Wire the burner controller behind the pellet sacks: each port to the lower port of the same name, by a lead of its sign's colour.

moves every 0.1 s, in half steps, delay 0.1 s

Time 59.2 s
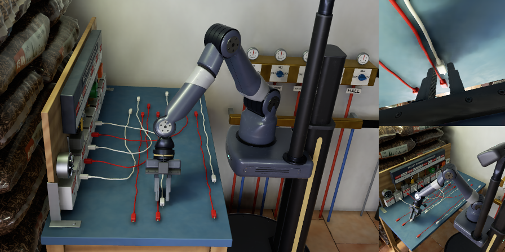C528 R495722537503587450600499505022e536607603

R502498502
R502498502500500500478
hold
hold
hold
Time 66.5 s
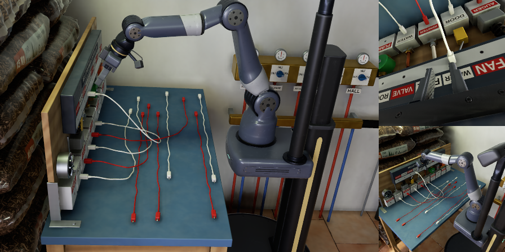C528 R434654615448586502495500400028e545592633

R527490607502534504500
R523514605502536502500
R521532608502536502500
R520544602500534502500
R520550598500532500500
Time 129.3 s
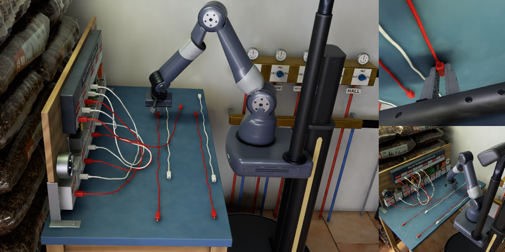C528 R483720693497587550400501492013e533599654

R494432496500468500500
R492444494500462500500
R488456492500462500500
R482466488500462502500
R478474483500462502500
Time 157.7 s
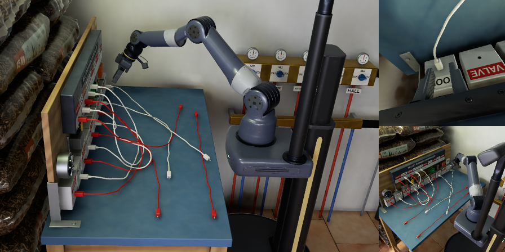C528 R431702731450587497507500400028e525620686

R574476416500484498500
R572486410500480498500
R568492408500480498500
R564496406500480498500
R560498407498478498500
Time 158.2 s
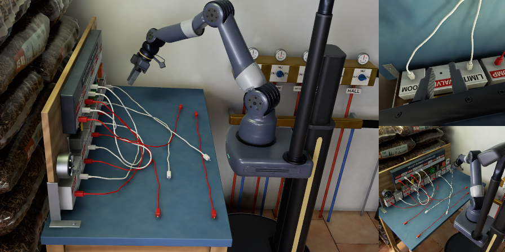C528 R451696709453587489523500403028e539601674

R556502403498478498500
R552504401500478500500
R550504399500478500500
R548506399498478498500
R548506397498478498500
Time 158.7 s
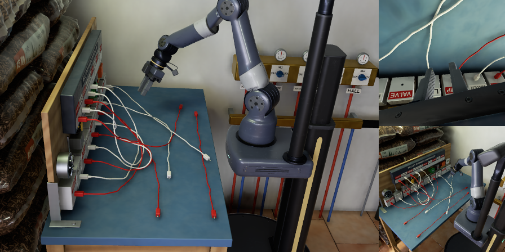C528 R466696682456588480542500409028e550592662

R546506401500478500500
R548506399500476500500
R548508399498476500500
R546508397498478500500
R544506399500478500500
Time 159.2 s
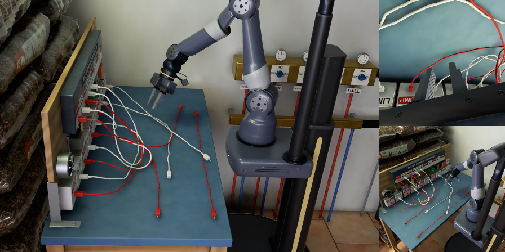C528 R479698654462588471560500420028e559587652

R546506399498478500500
R546508401498478500500
R546508401498478500500
R546506397498478500500
R544506399500478500500
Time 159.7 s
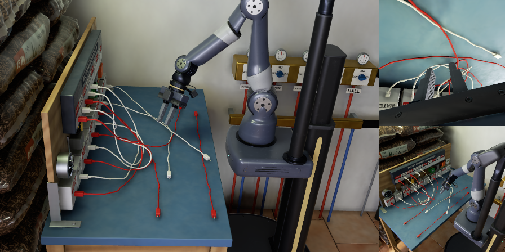C528 R492700626468587463575500434028e565585644

R544508399500476500500
R546508399498478500500
R546508397498478500500
R546508397498478498500
R544508399498478498500
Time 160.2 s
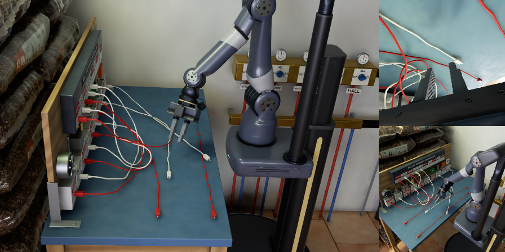C528 R504703598476588458587500451028e568584638

R542506401498478500500
R544506399498478500500
R544508401498478500500
R544508397498476500500
R544508399498478500500
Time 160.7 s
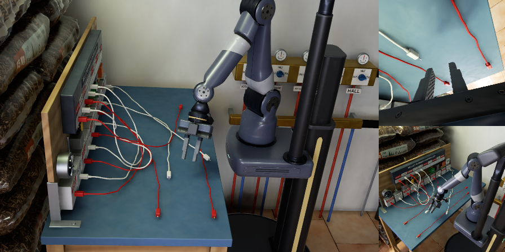C528 R517705571486588454596500471028e565586629

R546510399498478498500
R544510399498478498500
R542510401498478500500
R544512401498478500500
R540514409498480500500
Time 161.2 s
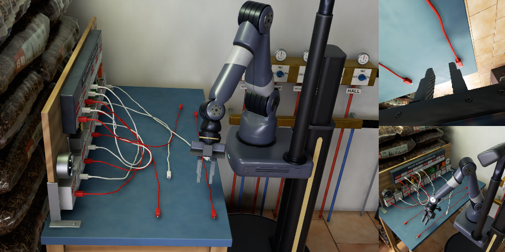C528 R529709543496587451600500492028e562590614

R530516427498484498500
R519514456498490498500
R508506480
hold
hold
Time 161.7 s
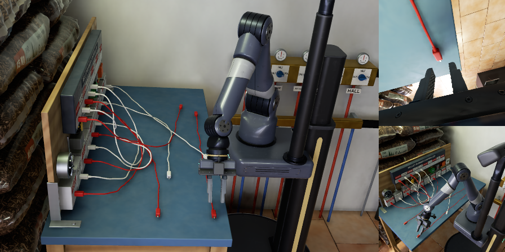C528 R537713526503587451600499504028e561595602

hold
hold
hold
R498500504
hold
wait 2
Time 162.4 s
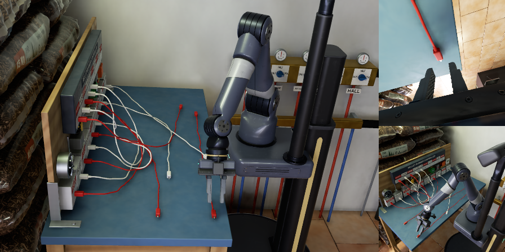C528 R536713527503587450600499504028e561595602

R498520498500498502494
R496542494
R496546494500498500500
R498538500
R500522502
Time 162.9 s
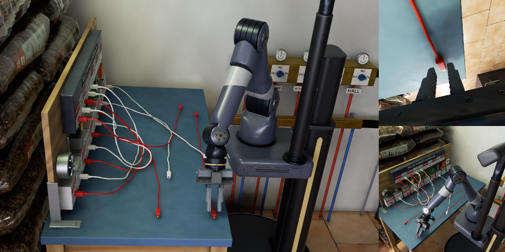C528 R535721525503587451600500505022e558599597

hold
hold
R500498502500500500478
hold
hold
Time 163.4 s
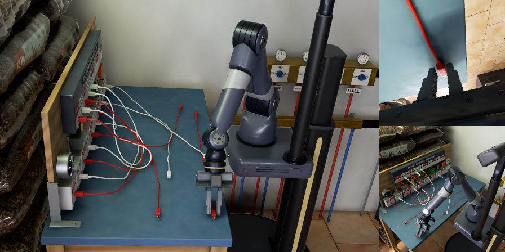C528 R535723525503587451600500505015e557601595

hold
hold
hold
R500466506
R498432512500504500500
R493422524500510500500
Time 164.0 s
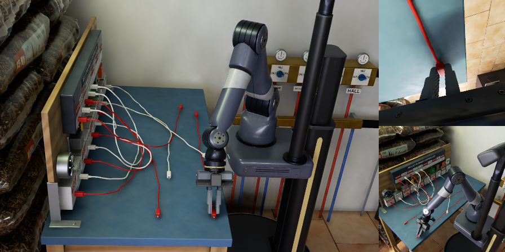C528 R535720526503587451600500505013e558599597

R485432538500514500500
R476450565500518500500
R466464587500522500500
R464474597500522500500
R462480601500522500500
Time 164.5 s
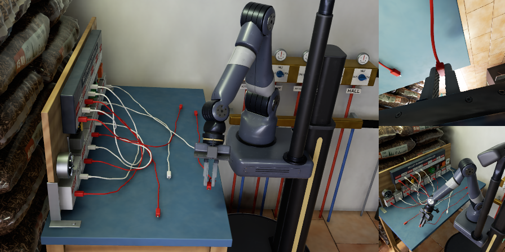C528 R530704539496587450600500491013e564589615

R460484603502522500500
R460486605502524500500
R462486603502522500500
R462488603502522500500
R458490605500522500500
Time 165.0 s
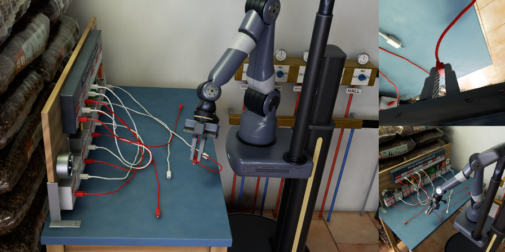C528 R519699567486587453595499470013e571584631

R460490603500522500500
R458492605502522500500
R458494603502522500500
R454494603502522502500
R454496601502522502500
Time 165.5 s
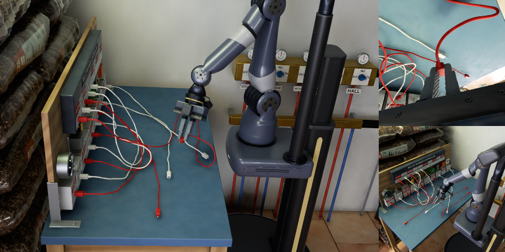C528 R508696595477587456587499451013e576583640

R454496601502522500500
R450498603502524500500
R450500603500522500500
R452500601500520500500
R450500599502522500500
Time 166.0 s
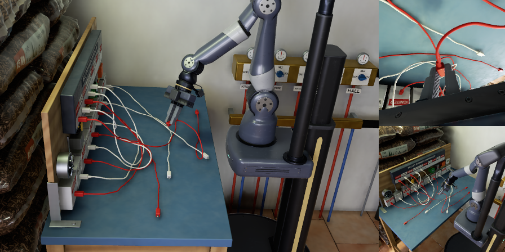C528 R495695623468587462575499434013e573583643

R448502601502522500500
R448504599502522500500
R448504599500522500500
R448506597500520500500
R446506599500522502500
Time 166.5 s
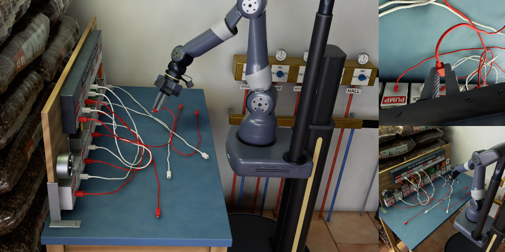C528 R482696650461587470560499420013e563586649

R446506599502522502500
R446506599502522500500
R448508595500522500500
R446508597500522500500
R446508593502522502500
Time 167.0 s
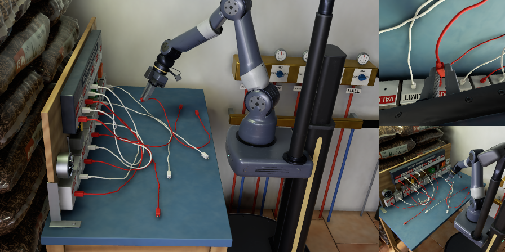C528 R467698677456587478542498409013e550591661

R442510595502522502500
R440512593500522500500
R438514587500524500500
R436518580500524502500
R434522566500522502500
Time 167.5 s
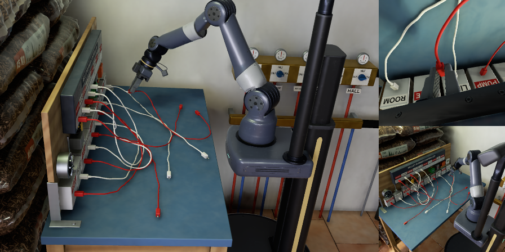C528 R451702703453587488522498402013e538601673

R427530540502520502500
R424536514502518502500
R434534498500512500500
R446526495
R468514497
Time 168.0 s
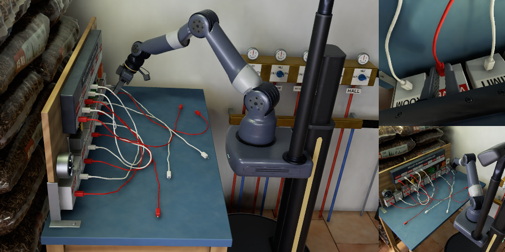C528 R431710712451587496505499400013e524616678

hold
hold
hold
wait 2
R504498498
R504496496
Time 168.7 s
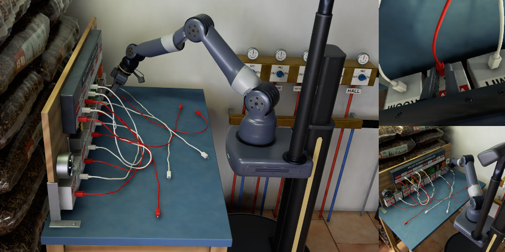C528 R427712712451587497505499400013e521619678

hold
hold
hold
R496498502500502502500
R492498502
R488498500
